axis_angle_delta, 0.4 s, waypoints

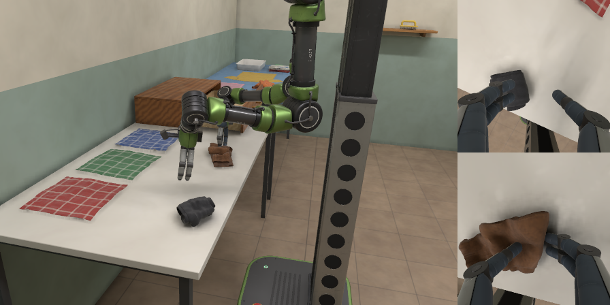R 400 -199 24, -1 24 -97, 4 -97 -24, 36, tips 0 -27 144, 12 26 146, -12 26 146. L 396 332 137, 13 5 -99, 36 -93 0, 59, tips 0 39 146, 12 -38 147, -12 -38 146. Base. Camera 30 1386 642, 19 -91 -37, -98 -22 3

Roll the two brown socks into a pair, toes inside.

right position: 0.0 0.4 0.0; rotation: 1.00 0.03 -0.01 3.4; gripper: 0.0; thumb: 0.0 2.9 -1.1; index: 0.0 -2.3 -0.7; middle: 0.0 -2.2 -0.6
left position: 0.0 0.0 0.0; gripper: 6.0; thumb: 0.0 0.0 0.0; index: 0.0 0.0 0.0; middle: 0.0 0.0 0.0
base: 0.0 0.0 0.0
